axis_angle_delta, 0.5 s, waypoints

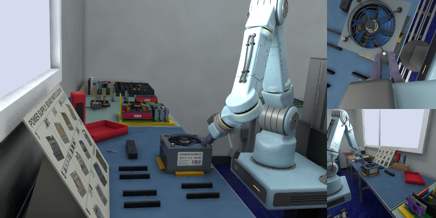R 378 143 104, 31 -59 -75, -87 -50 4, 14. Base. Camera 693 1067 411, -18 -96 -21, -98 17 6

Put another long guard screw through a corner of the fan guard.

position: 1.2 -2.0 2.2; rotation: 0.69 0.72 0.07 13.9; gripper: 1.7
base: 0.0 0.0 0.0
